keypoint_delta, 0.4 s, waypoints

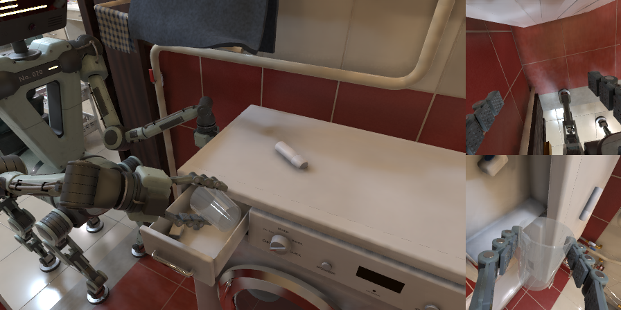R -49 435 451, 76 52 38, 39 -84 38, 64. L -94 691 900, 0 100 0, -48 0 -88, 116. Camera 1342, -1 58 82, 100 1 0

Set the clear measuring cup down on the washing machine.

R502495505484484550512514455
